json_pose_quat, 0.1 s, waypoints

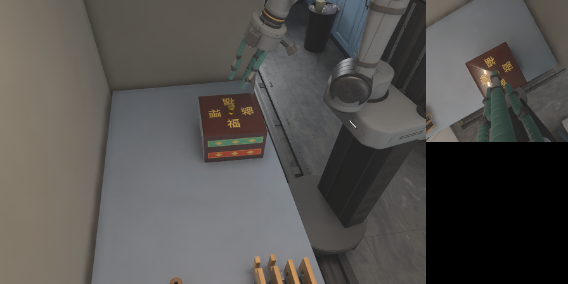R 455 -102 271, 31 -14 -94, 3 -99 16, 40. Base. Camera 792 654 856, -22 -65 -73, -95 31 0
{"arm": {"position": [0.455, -0.102, 0.271], "rotation": [0.078, 0.984, 0.030, 0.155], "gripper": 0.040}, "base": [0.000, 0.000, 0.000]}

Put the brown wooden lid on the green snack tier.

{"arm": {"position": [0.454, -0.101, 0.306], "rotation": [0.078, 0.985, 0.030, 0.154]}}
